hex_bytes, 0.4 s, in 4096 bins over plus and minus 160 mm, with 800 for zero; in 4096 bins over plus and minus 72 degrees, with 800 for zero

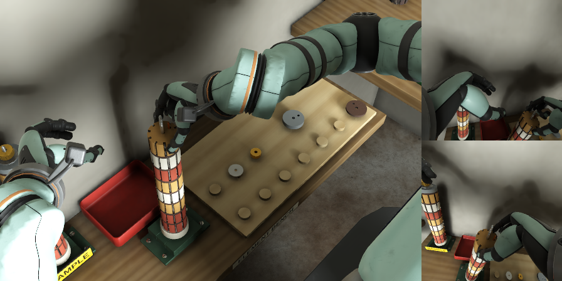R -78 649 523, -41 89 -20, -43 1 90, 26, tips 13 11 105, 12 63 105, 5 38 53. L -175 568 446, 51 57 64, 78 1 -63, 40, tips 13 -13 104, 18 -65 105, 4 -66 105. Base. Camera 949, -1 79 62, 100 2 0

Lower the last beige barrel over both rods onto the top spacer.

7EA7FF802800800800A717F37148257E98E2828800800800800800800800800800806800800800800800800800800800800800800
